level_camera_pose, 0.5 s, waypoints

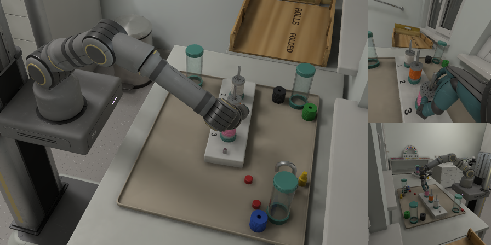R 124 870 893, -24 87 44, 87 0 48, 24, tips 13 14 91, 13 65 92, 5 38 54. Base. Camera 969, 0 70 71, 100 0 0
R531717473476587544587500548024t500500500i500500500m500500500 B500500500

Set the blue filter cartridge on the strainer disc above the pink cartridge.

R531718473476587544588500548032t499494501i499505500m500499506
